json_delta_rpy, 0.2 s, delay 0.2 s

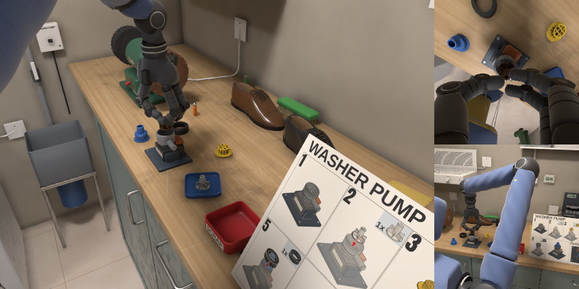R 652 77 124, 0 0 -100, 50 -86 0, 3, tips 0 -15 158, 15 13 161, -15 8 159. Base. Camera 385 -710 559, 40 74 -53, 87 -49 -2

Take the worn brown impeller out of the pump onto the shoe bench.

{"arm": {"position": {"x": 28.5, "y": -36.3, "z": -0.7}, "rotation": {"roll": -0.2, "pitch": 0.1, "yaw": -4.8}, "grip": 0.00}}
